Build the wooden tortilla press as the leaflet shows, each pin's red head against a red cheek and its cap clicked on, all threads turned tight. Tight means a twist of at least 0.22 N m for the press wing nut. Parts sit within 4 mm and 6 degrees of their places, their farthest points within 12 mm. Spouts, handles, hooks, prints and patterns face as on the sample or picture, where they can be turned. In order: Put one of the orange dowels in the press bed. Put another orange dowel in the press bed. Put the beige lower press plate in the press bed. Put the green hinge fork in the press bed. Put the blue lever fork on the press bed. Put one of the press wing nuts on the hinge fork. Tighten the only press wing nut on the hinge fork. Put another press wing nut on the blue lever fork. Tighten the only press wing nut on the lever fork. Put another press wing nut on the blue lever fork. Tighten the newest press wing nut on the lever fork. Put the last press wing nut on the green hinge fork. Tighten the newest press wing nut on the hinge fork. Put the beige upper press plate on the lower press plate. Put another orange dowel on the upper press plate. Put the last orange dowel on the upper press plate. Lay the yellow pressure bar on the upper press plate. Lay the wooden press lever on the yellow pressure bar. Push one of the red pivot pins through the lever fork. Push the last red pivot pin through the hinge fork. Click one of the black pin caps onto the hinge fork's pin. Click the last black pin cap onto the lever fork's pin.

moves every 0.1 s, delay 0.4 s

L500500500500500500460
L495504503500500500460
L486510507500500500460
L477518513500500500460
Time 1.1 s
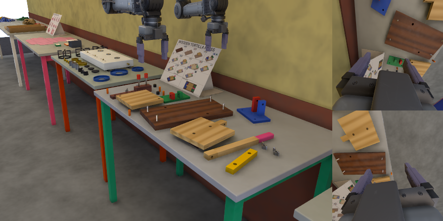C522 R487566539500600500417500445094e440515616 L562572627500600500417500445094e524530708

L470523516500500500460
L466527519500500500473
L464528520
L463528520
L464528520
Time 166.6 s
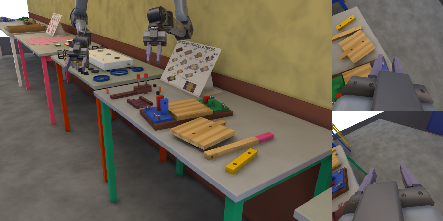C522 R389590601501546411400500499070e364546734 L485571559494578438401501511030e523555672

B503501503
B509503513
B517506526
B525509539
B533511550
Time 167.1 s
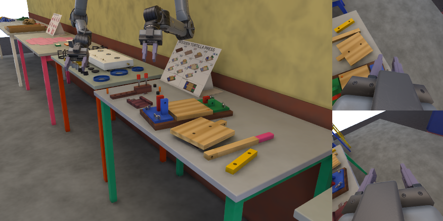C522 R389590601501546411400500499070e364546734 L482570557493577436401500510030e524554670

B539514560
B543516567
B545517571
B545517572
B545517570
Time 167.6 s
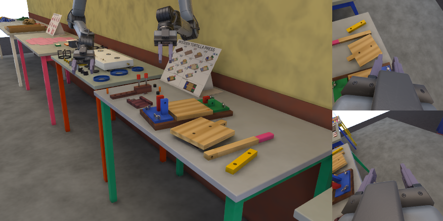C522 R406590584511546412401500488070e365546713 L503570551501577436400500499030e532554668

B543516567
B538515561
B532512552
B526509541
B518506528
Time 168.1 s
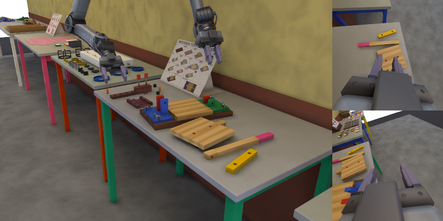C522 R452590551534546418408500462070e378546665 L554570546518577438404500472030e550554667

B509503514
hold
hold
hold
hold
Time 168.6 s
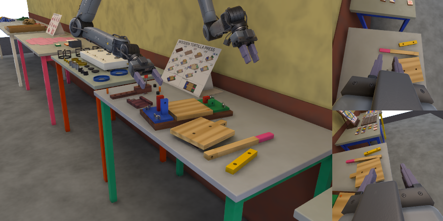C522 R488590537549546426416500445070e394546636 L589569551529577442411500455030e563554669

hold
hold
R509505497504496502524 L493508501501500501540
R518511495509492504500 L484517502501501503540
R521513492511491505500 L476526502501501505540
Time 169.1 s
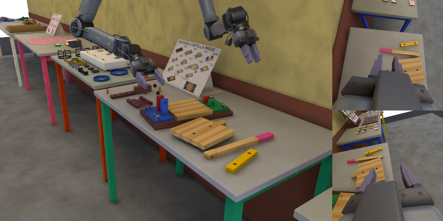C522 R489590538549546426417500445070e394546635 L589569552529577443411500455030e563554669

R521514493512490505500 L471532503502501506540
R522515494512489505500 L469535504502501507540
R522514493512490506500 L467536504502501507539
R521514493512490506500 L466536504502501507500
R521515493512490506500 L468536504502501507500
